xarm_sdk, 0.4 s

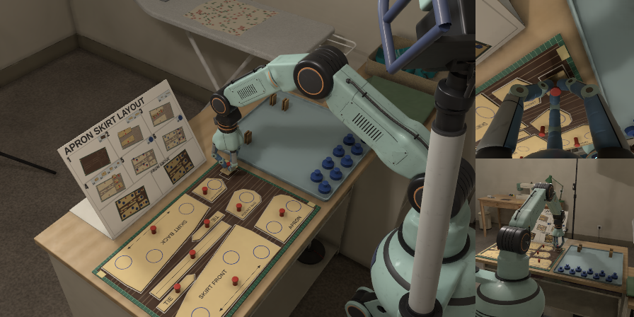R 587 -8 43, -1 0 -100, -86 -50 1, 8, tips 0 -11 146, 11 6 146, -11 7 146. Base. Camera -141 919 1126, 45 -60 -67, -80 -60 0
arm.set_servo_cartesian([587.0, -7.9, 43.1, 179.5, 0.1, -59.9])
arm.set_gripper_position(50)
arm.move_thumb(0.0, -10.8, 145.8)
arm.move_index(11.2, 6.3, 146.1)
arm.move_middle(-11.0, 6.6, 146.2)
base.move(0.0, 0.0, 0.0)

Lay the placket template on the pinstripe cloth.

arm.set_servo_cartesian([587.9, -7.3, 31.3, 179.5, 0.1, -59.2])
arm.set_gripper_position(0)
arm.move_thumb(0.0, 0.8, 139.9)
arm.move_index(-3.7, -1.9, 137.1)
arm.move_middle(4.7, -2.6, 136.4)
base.move(0.0, 0.2, 0.0)
